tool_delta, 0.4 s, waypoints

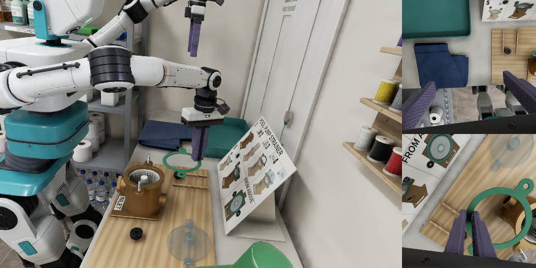R 47 418 763, 1 100 0, -87 1 -49, 12. L -19 129 1108, 0 100 0, 12 0 -99, 128. Base. Camera 602, 6 40 91, 99 -14 0

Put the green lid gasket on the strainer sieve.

R487596489499500501488 L500501500500500500500 B500500500
